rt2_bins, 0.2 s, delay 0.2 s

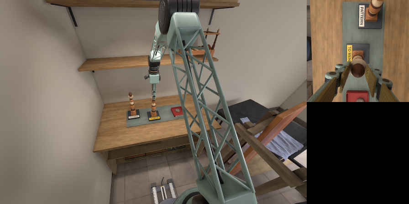R 908 -3 320, 0 0 -100, 99 -14 0, 44. Base. Camera 64 191 934, 76 -17 -63, -22 -98 0

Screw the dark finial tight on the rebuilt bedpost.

0 128 128 128 128 128 191 192 128 128 128
